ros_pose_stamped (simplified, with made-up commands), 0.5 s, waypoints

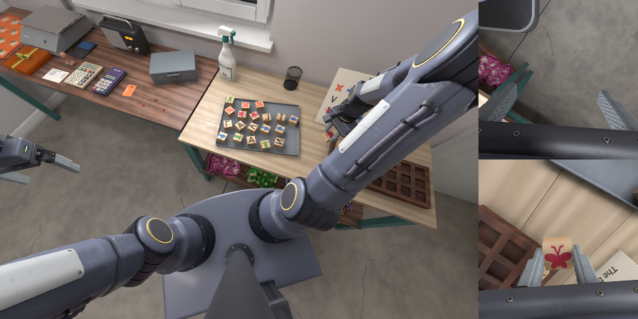R 314 -477 87, 0 0 -100, 99 14 0, 36. L 289 412 294, 0 0 -100, 0 100 0, 110. Base. Head -14 66. Camera 29 -15 709, 40 -10 -91, -25 -97 0
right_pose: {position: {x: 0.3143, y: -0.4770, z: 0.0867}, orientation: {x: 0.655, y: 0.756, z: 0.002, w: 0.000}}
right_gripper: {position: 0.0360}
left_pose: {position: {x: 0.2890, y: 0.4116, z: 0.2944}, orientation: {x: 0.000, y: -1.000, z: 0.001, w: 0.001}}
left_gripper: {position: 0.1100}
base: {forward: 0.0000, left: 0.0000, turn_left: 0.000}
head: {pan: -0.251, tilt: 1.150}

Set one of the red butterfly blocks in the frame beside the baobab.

right_pose: {position: {x: 0.2506, y: -0.5764, z: 0.0811}, orientation: {x: 0.872, y: 0.490, z: 0.002, w: -0.001}}
right_gripper: {position: 0.0292}
left_pose: {position: {x: 0.2894, y: 0.4119, z: 0.2942}, orientation: {x: 0.000, y: -1.000, z: 0.001, w: 0.000}}
base: {forward: 0.0001, left: 0.0002, turn_left: 0.001}
head: {pan: -0.246, tilt: 1.149}
